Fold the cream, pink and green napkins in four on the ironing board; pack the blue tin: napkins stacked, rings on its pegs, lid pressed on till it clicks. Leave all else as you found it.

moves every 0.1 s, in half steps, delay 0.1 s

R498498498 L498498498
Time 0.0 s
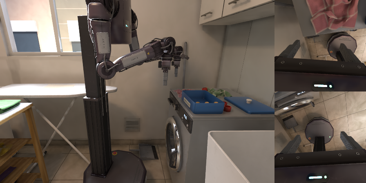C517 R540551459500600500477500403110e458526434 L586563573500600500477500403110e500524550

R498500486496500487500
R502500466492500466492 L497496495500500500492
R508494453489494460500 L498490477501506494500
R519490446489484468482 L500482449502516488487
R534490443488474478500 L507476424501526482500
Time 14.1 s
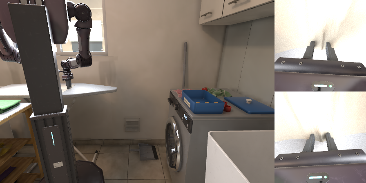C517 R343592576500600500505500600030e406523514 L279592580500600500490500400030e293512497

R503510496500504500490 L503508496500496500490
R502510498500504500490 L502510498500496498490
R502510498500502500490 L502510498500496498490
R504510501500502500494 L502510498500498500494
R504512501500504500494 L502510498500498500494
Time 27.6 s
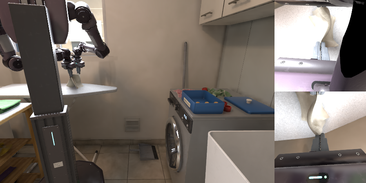C517 R360563600484595526407477528002e432508542 L352563576496595532591517463002e310522479

R552484515503548519500e540512466 L520482548509544518500
R554484515503548519500 L521484546507544519500
R555484513503548519500 L521484546507546519500
R554484515503548519500 L518484548509546518500
R554484515503546519500 L520482548509544518500
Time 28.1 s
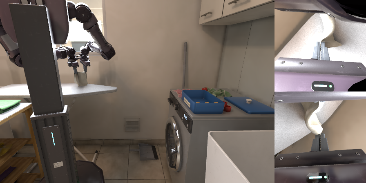C517 R375559605482591536435461565002e444510532 L358559590495591541563535431002e311518491

R554484515503546519500 L520482548509544518500
R556484516503548519500 L520482548507544517500
R556484516503548519500 L520484548507544517500
R552484515503546517500 L521484546509544518500
R535488508502530511500e503506480 L511488528506530511500
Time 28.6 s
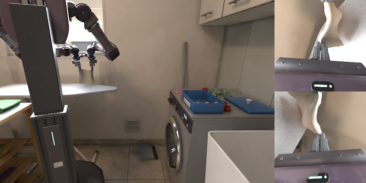C517 R391555611484587546477451584002e453511523 L364555604498587549522548415002e313511502

R512494500501512504500 L503494509
hold
hold
R498498498 L499498496
hold
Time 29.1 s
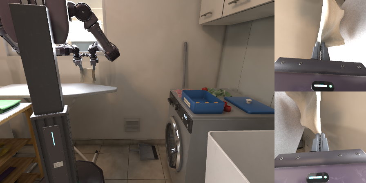C517 R394554611485586548487450586002e454511520 L364554607500586550513550414002e313508505

R500498498
R500496498 L501496496
hold
L499498496
hold
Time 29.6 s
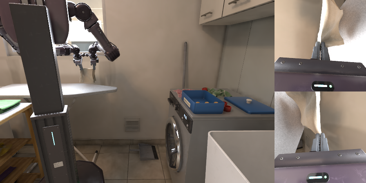C517 R394554612485586548487450586002e454511520 L365553607499586550513550414002e313508505

hold
hold
hold
hold
hold
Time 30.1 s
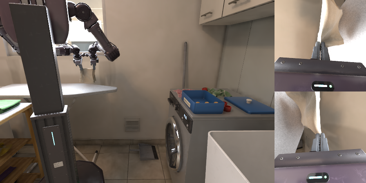C517 R394554612485586548487450586002e454511520 L365554607499586550513550414002e313508505

Le494488513
Le488482522
Le488478524
Le490478523
hold
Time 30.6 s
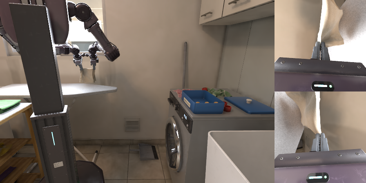C517 R394553612485586548487450586002e454511520 L365554607499586550513550414002e311505508

hold
hold
B498499497
B489494485
B477487468
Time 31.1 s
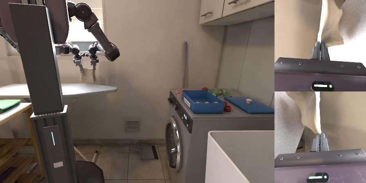C517 R395554611486587548487450586002e454511520 L366554607500587550513550414002e310504509

B470484459
B472485463
B483490477
L487502504500500500500
L475506514
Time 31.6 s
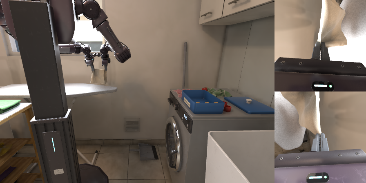C517 R427553595490586550498449586002e472511499 L398552594505586551502551414002e327504506

hold
R496500501
hold
hold
hold
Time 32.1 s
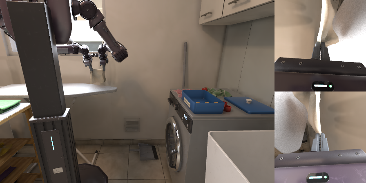C517 R422554599491586549497450587002e471511500 L393554597505586550503550413002e326504507

hold
hold
R494500501 L494500501
hold
R503496494
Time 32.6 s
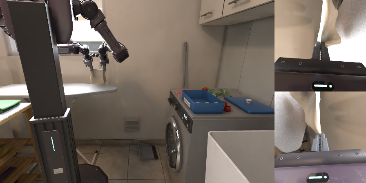C517 R422554598491587549497450587002e471511500 L393554597505586550503550413002e327504507

hold
L499498496
hold
hold
R492516487504500501500 L492516488504500501500
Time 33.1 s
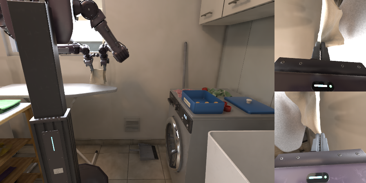C517 R423554598491586550497450587002e471511500 L394553597505586550503550413002e327504506

R489540472508500499500 L487542471508500499500
R489554460510500500500 L487556459508500499500
R491554456510500500500 L489556456510500500500
R495554455510500500500 L495554455510500500500
R499554455510500500500 L497554455510500500500
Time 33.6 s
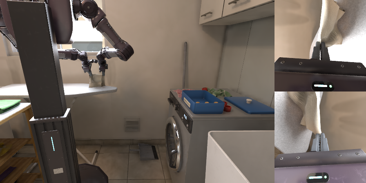C517 R421566590491583555497444583002e479508492 L391566588505582556503556417002e319508503

R502552454510500502500 L499552455508500499500
R502548454510502502500 L500550453508500499500
R500544453510502500500 L498546451508500499500
R500540451508500499500 L498542451506500499500
R500536453506500499500 L500536453504500501500
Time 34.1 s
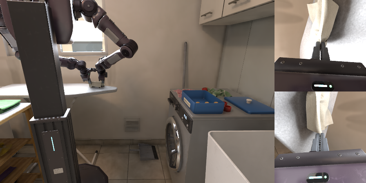C517 R421580577491578562497438578002e486503485 L392580576505578563503563422002e313509500

R499532457 L499532455504500501500
R499528457502500500500 L499528457
R499524459502500500522 L499524459500500500522
R501516472 L499514471
R498504486 L498504486
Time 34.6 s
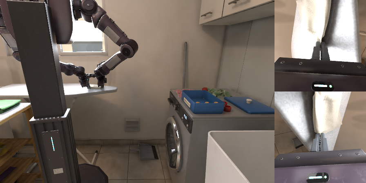C517 R422588566491576564497436577002e486502481 L392588565505577564503564423002e312511498

R499498496
hold
hold
hold
hold
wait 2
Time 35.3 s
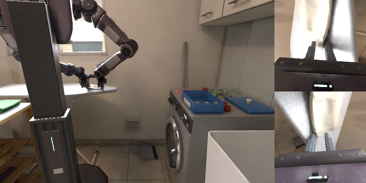C517 R422588565491576564497436576024e487502480 L392588564505577564503564423024e312511498

hold
R499498496
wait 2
R501478480 L497476481
R500458465500502502500 L490458466
R481456466495508505500 L470456471496494497500
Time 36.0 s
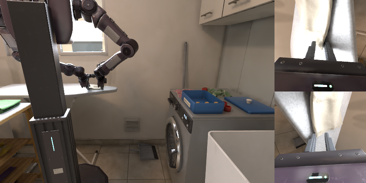C517 R422587564491576564497436577024e488501479 L392587563505577564503564423024e311511497

R461464477490518511503 L446466483493486495503
R441474492485528516500 L421476501489480492500
R425482502480534521504 L405482512486476489500
R416482504478536523500 L400484518484474489500
R418482502478538523500 L400484518484474489500
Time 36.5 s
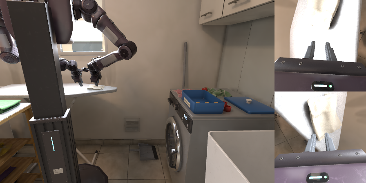C517 R411578559493582556520446582028e482506476 L376578560501581558518557420027e296512489

R419482501480538523500 L400482516484474489500
R418482502480536521503 L400480514484474489504
R418482502478536521500 L400482516486474489500
R418482502478536523500 L399482520486472489500
R418482502480536523500 L397482519484472489500
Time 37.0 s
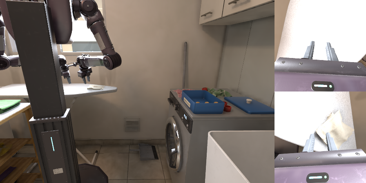C517 R388574560493591540558471576031e458521477 L349574564498590544543541419031e295519470

R416482502480536523503 L400482518484474489503
R416480502480538523500 L400480516485474491500
R422482503480534521500 L406480515485474491500
R453488500488520512500 L442490508491484494500
R486494498
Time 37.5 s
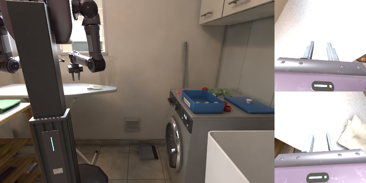C517 R365569561484595526584499555034e433526480 L321569569499595530565523428034e311524467

L500494500500498502500
R505498497
hold
hold
R500500500
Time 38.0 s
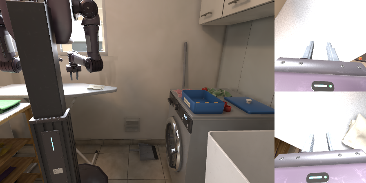C517 R364568561483596524585501552034e432526481 L319569569499596528567522429034e313524468

R502500500
R504500501 L502500500
hold
L502498498
hold
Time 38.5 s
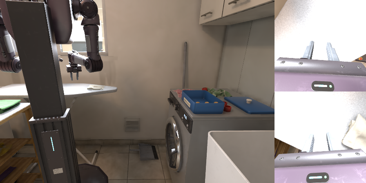C517 R364569562484596524585501552034e431526481 L319569570498596528567522429034e312524468

hold
B500498497
B500493489
B499485478
R508500501 B499477466
B499470455
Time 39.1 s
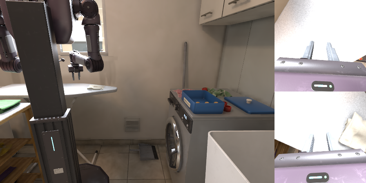C517 R369569562485596525587501549034e436526480 L325569572500596528565522427034e316524471

B499464445
B498459437
B497455431
B497452427
B497451424
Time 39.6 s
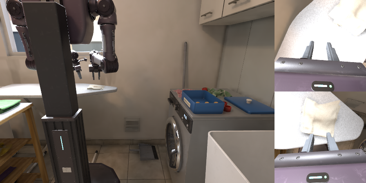C517 R415569565490596528596501529034e461526470 L374569584506596528547522415034e343524487

B496451424
B496452426
B497455430
B498459436
B498464444
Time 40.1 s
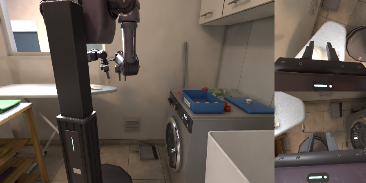C517 R474569553498596529600502501034e490526449 L439569583513596525521522405034e381524499

B499469454
B499476464
B500484475
B500492487
B502499493
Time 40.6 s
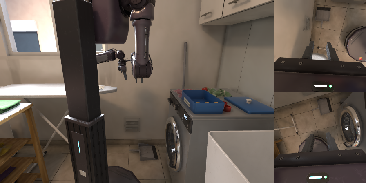C517 R505569538503596529599502485034e503526433 L476569573517596523506522403034e405524500

B508503488
B516504476
B525504463
B532505452
B538506442
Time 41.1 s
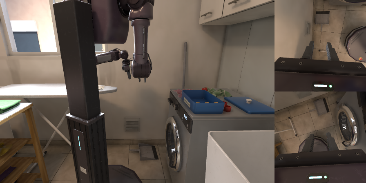C517 R512568540506596529597501478034e505526435 L486569577519596521499522402034e411524510

R502500498 B542507435
L499498496 B546507429
B548507426
B549507425
B548507426
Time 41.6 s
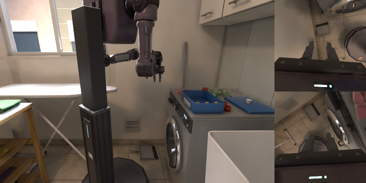C517 R544569542513596527589501454034e510526442 L528569585524596516474522406034e438524538

B546507429
B543507434
B538506441
B532505450
B525504461
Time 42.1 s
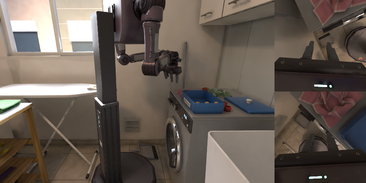C517 R577569536519596522574501432034e517526448 L572569581527596509450522416034e473524559

B517504473
B509502485
hold
hold
hold
